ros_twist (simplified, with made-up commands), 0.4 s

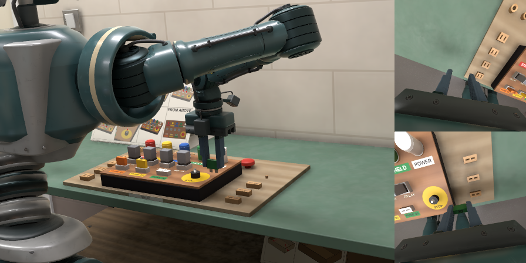R 355 -184 106, 0 0 -100, 0 -100 0, 29. L 384 351 164, 0 0 -100, 18 -98 0, 38. Base. Camera -731 -902 530, 79 55 -26, 55 -83 -9

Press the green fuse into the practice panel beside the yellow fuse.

right_twist: {linear: {x: 0.014, y: 0.213, z: -0.002}, angular: {x: 0.00, y: -0.01, z: 0.00}}
right_gripper: {position: 0.023}
left_twist: {linear: {x: 0.000, y: 0.000, z: 0.000}, angular: {x: 0.00, y: 0.00, z: 0.00}}
left_gripper: {position: 0.038}
cmd_vel: {linear: {x: 0.000, y: 0.000}, angular: {z: 0.000}}
